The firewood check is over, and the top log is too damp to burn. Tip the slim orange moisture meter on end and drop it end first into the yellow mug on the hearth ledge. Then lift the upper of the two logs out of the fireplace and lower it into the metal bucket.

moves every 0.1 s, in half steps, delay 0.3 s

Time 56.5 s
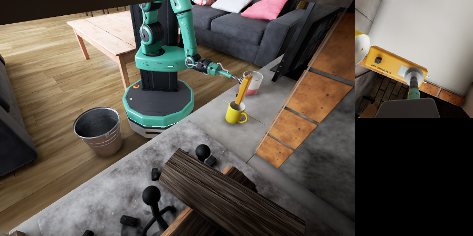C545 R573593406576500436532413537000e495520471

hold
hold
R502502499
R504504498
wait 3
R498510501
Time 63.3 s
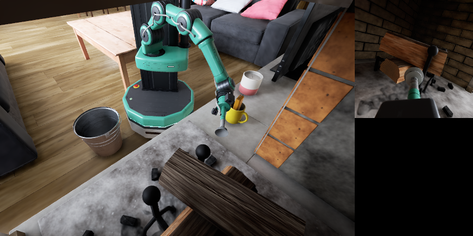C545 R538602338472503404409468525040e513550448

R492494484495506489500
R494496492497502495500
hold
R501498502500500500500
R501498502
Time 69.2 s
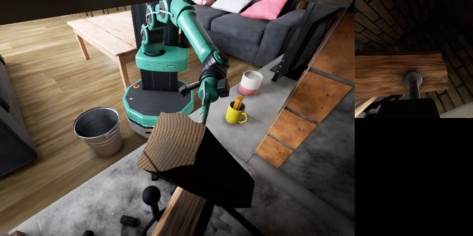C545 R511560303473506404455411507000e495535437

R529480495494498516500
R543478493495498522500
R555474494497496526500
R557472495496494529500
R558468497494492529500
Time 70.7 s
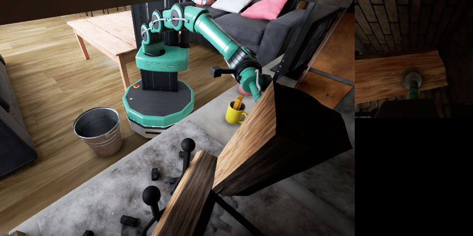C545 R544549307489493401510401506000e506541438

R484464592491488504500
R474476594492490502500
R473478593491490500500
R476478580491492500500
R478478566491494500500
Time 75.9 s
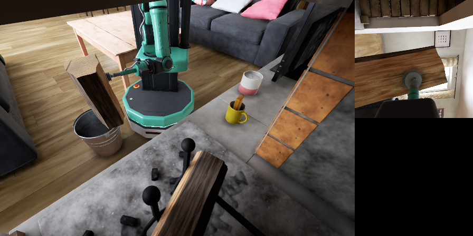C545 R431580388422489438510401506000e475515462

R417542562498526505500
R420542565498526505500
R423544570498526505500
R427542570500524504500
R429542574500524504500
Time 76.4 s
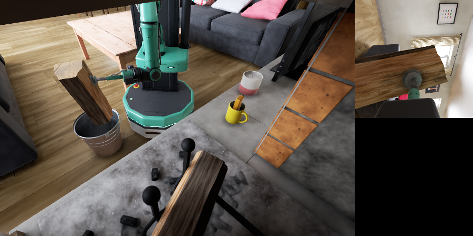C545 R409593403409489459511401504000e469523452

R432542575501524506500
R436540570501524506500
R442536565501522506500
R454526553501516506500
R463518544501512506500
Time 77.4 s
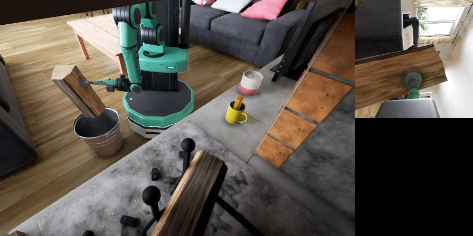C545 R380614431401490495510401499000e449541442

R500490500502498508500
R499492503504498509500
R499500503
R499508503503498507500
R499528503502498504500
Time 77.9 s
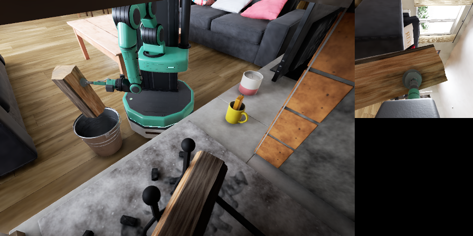C545 R379614432401490495510401498000e448542441

R497546504500498500500
R497568504498498496500
R498584505499498494500
R496596506498498492500
R495596504498498492500
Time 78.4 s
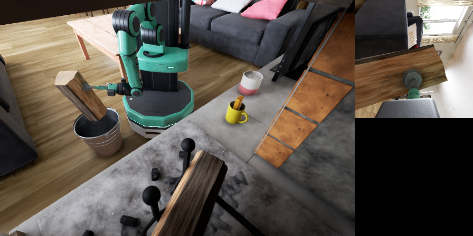C545 R379624432400493495507400498000e448548439

R493594503497498493500
R488592503497498490500
R481588502497498490500
R479584501497498490500
R478580500496498491500
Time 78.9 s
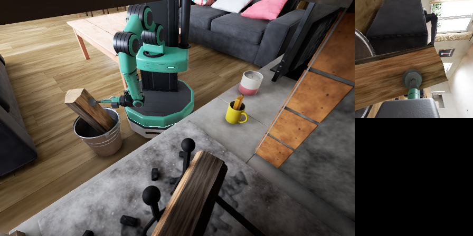C545 R377651433400504496496400501000e445567434

R479576501497498488500
R485568501497498484500e488522526
R494558501498498481500
R501546497497500484500
R504540500498500487500
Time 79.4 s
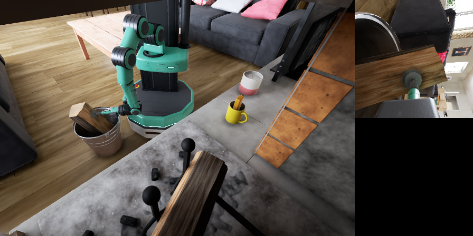C545 R372675433402517495483402504000e439583435

R505526502501498493500
R503520501500500491530
R502510499
hold
R503506505
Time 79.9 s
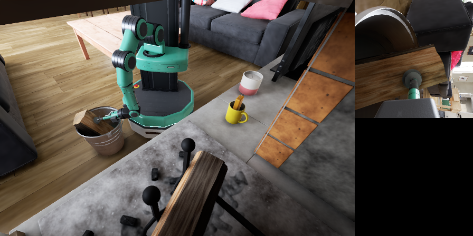C545 R371687433404529495471404505000e437588438

R503504505
hold
hold
R508492503
R518478500500498500500
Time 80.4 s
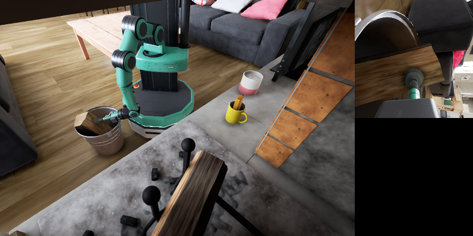C545 R371688433405530496469405506040e437588438

R533462486501488502500
R546452471501480506500
R555450458502470508500
R556454451502466508500
R556456446502462508500
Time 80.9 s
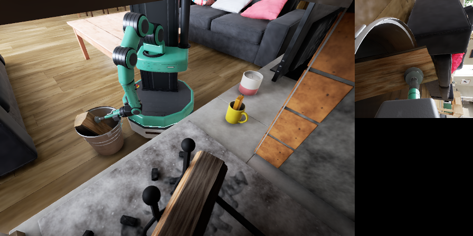C545 R377682431405530491470405503040e440583437

R557456444503460507500
R557456444504460505500
R558456446504460503500
R556458446504460503500
R556458446505460502500
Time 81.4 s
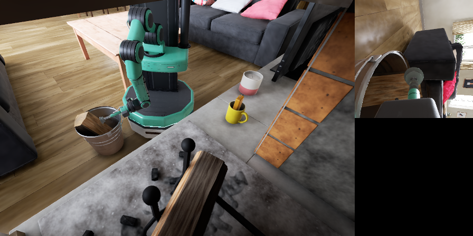C545 R392670418411525461476403492040e449576436

R558458446505462502500
R558458446505462502500
R558458446505460502500
R558456446506460499500
R559458443506460499500
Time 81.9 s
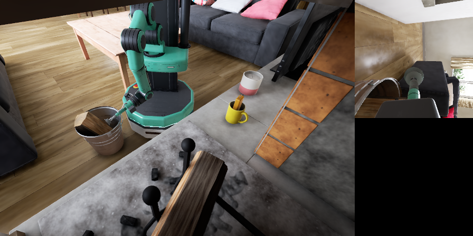C545 R409658402432526432484403479040e453562437

R559458443504460500500
R560458445505460502500
R561456442505460502500
R563458441503460501500
R563460441502460499500
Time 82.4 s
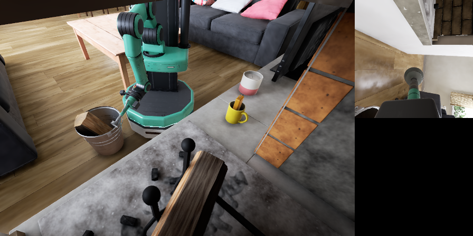C545 R423648389456530415493405471040e452550440

R564462443500460500500
R564462443499460503500
R565462440498460501500
R565464440496460502500
R565466440496460500500
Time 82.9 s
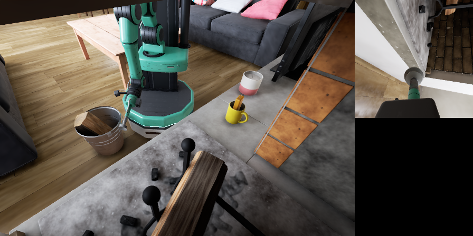C545 R442637372491531405507405469040e450537445

R564468443494460501500
R565468442491460500500
R565470442491460500500
R565474442489460501500
R564474443487462500500
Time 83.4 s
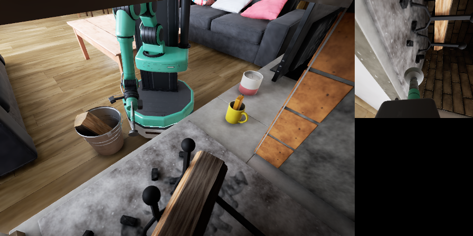C545 R458629358521527406517404476040e450534445

R564476445486462498500
R564474445486464498500
R564476445485464501500
R565476442485464501500
R561478447487466500500
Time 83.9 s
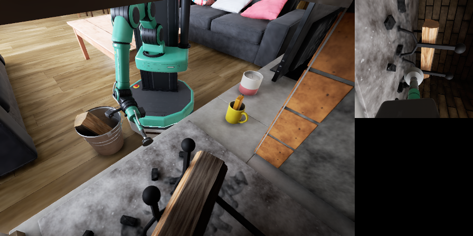C545 R477622341555516418523403496040e449542436

R553478453487470500500
R540482468488478499500
R525490479493488499500
R511494490
hold
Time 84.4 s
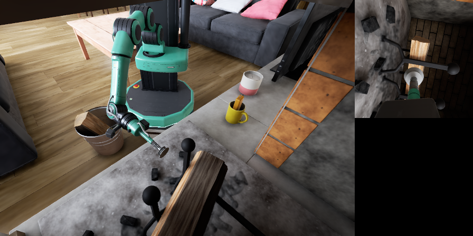C545 R491617329575508435522403513040e451552428

R499496503500500500500
R499498503
hold
hold
hold
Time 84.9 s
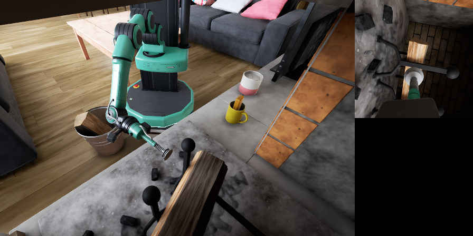C545 R494616327578507438521404516040e452556426

hold
R501504502
hold
R499502503
R499498503
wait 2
R510498493
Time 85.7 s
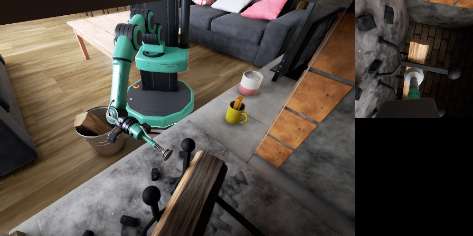C545 R494617327578507438521404516040e452556426

R522498485500502500500
R539498475501506502500
R548498466501508502500
R549496468501506502500
R539498475
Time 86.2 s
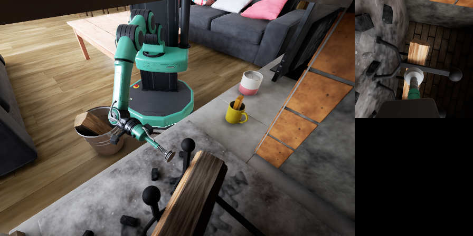C545 R497617325577507437521404515040e453557425

R531498481500502500500
R528500484500502500500
R529496486
R531494485
R530494484
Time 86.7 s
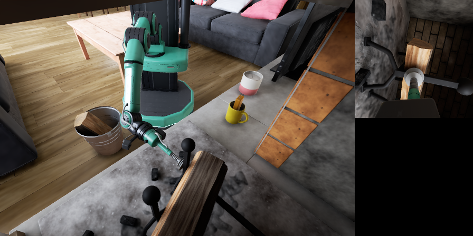C545 R508617318575509434523404514040e460559423

R532492483
R533494482
R528494484
R497494499
R464494513500502500500
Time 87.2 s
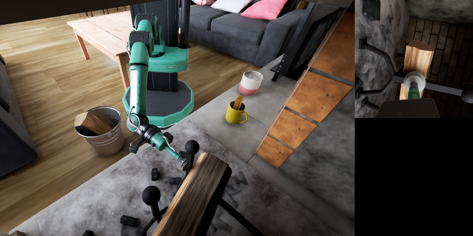C545 R515617314574509434523404513040e464562422

R441494502501510502500
R436498482501518502500
R437498457504528503500
R447500441504532503500
R477496438502526504500
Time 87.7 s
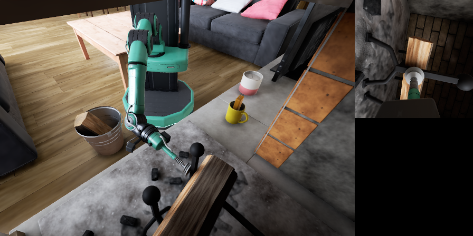C545 R507617312570509429525404512040e462560422

R505500446503518501500
R522496458500510500500
R525498473
R528498480
R529496482
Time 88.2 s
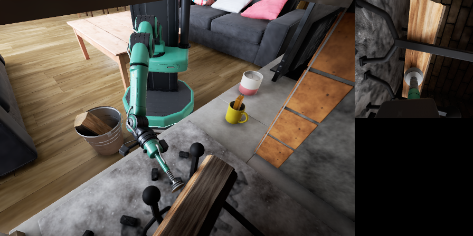C545 R503617299555512418528404505040e465563421

R528496480
R526496481
R526498481
R522496485
R496490506
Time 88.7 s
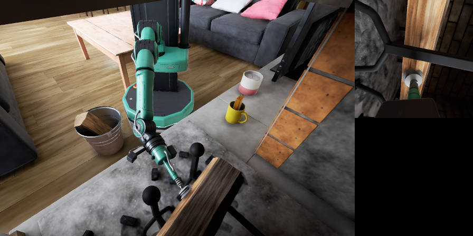C545 R510617293555512417528404505040e469571419

R468484531500500500500
R442478550
R430478562
R424476568
R424478568
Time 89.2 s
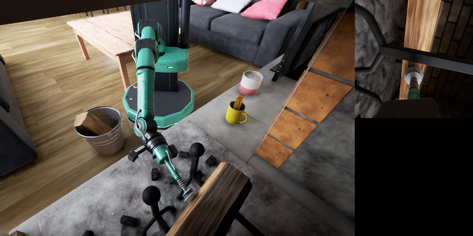C545 R509615295555512417528404505040e469568420

R426478564
R435480558
R451484546
R467490529
R485494514
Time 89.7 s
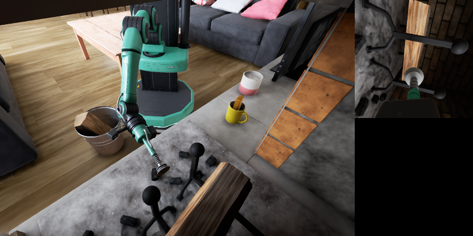C545 R489610311554512417528404504040e459550427

hold
hold
hold
hold
hold
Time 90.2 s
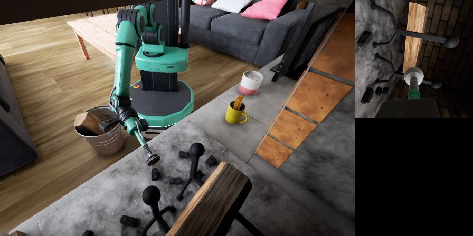C545 R483608317555512417528404504040e455545430

hold
hold
hold
hold
hold
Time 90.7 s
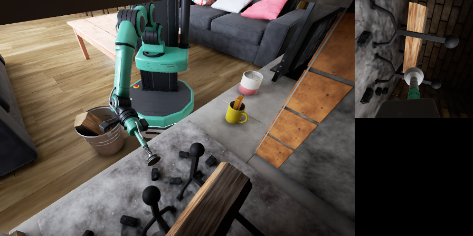C545 R483608317555512417528404504040e455545430

hold
hold
hold
hold
hold
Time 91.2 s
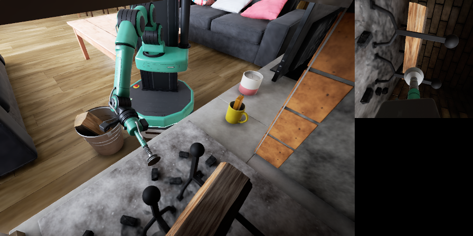C545 R483608317555512417528404504040e455545430

done
